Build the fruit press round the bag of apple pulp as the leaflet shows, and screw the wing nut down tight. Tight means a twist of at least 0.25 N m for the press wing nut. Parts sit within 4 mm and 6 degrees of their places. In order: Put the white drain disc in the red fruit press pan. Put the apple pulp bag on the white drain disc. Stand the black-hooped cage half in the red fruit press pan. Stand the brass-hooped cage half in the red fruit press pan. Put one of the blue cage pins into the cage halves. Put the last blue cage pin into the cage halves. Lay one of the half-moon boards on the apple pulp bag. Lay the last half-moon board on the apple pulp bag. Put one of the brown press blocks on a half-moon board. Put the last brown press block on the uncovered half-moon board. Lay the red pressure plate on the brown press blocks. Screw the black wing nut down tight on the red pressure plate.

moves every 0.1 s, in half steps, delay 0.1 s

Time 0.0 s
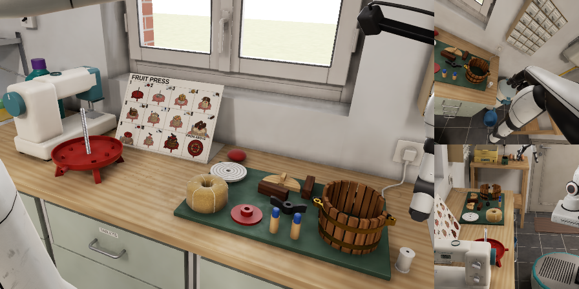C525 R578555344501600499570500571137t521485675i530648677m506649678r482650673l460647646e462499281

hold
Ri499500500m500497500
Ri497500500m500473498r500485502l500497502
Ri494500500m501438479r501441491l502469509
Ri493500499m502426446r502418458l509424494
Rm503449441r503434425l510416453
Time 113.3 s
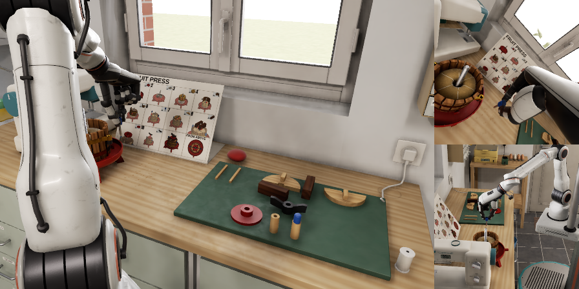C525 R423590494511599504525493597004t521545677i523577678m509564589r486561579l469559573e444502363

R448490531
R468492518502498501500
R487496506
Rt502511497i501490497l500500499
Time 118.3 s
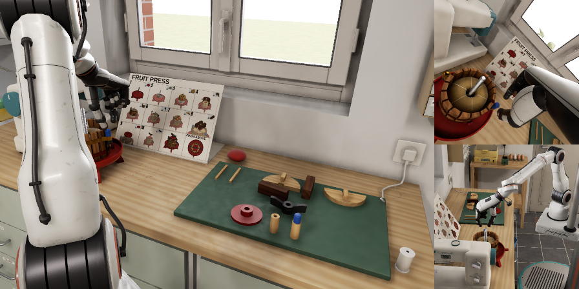C525 R419594496509600503524495597018t522538676i521592678m509561597r486560586l470556578e443504366

R591500446t500503500m500500503r500499503l500500505
R592506444m499500503r500500503l500501504
R592508444m499500503r500500503
R589508445t499500500m499502505r500498505l501500502
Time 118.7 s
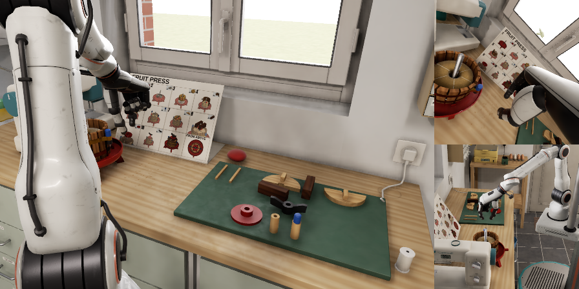C525 R438595485508600504524494597016t522540676i521593678m509561600r486559590l469556583e450499353

R592510444m500500503
R592510444m500500503
R592508444499502497500m500500502
R591508446t500499500i500501500m500501502
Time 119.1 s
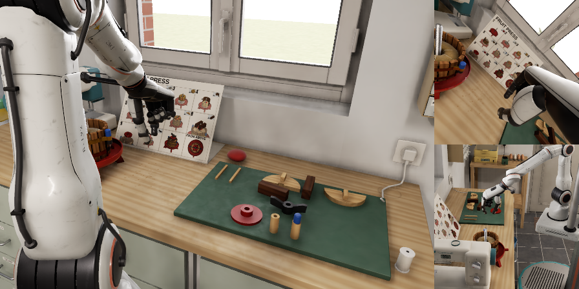C525 R458598472508600504524494597016t521540676i521593678m509561604r486557594l470556584e453497341

R591508446i500501500
R592510444i500499500
R593510443i500499500
R592508444
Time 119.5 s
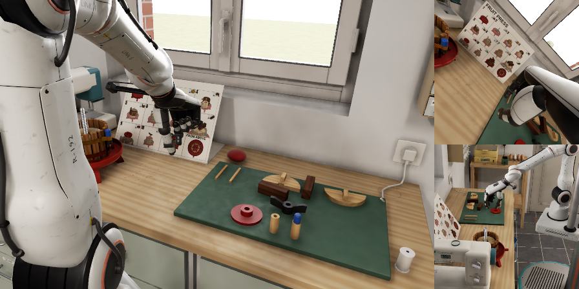C525 R478600461508600504525494597017t521539676i522594678m509562605r486557594l470556584e453497331

R593508445
R591508446
R593510445
R592510444t500499500i499500500
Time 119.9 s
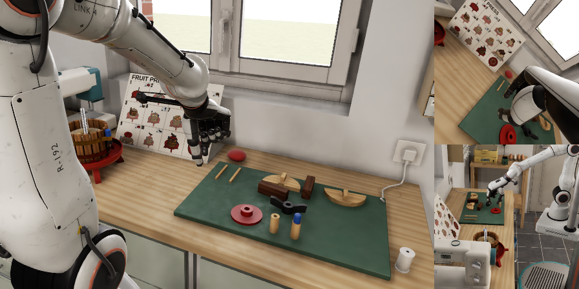C525 R498602449508600504525494597017t521540676i522594678m509562605r486557594l470556584e450497328

R592510444
R591510446499500497500
R591510446
R594510444499502497500i500501500
